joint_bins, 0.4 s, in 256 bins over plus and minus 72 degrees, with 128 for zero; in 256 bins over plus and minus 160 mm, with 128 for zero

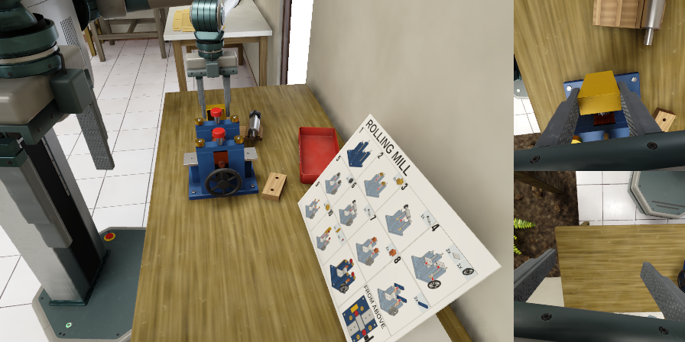R joints 11 108 7 125 -65 94 -145, 368 -477 1139, 0 0 -100, 0 100 0, 128. L joints 91 28 -91 125 90 -89 16, 460 72 959, 0 0 -100, 99 17 0, 54. Torso joints 706. Base. Camera 593 -789 1424, -1 79 -62, 100 2 0

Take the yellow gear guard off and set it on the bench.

128 127 127 128 127 128 128 255 122 137 123 132 119 132 124 96 129 128 128 128
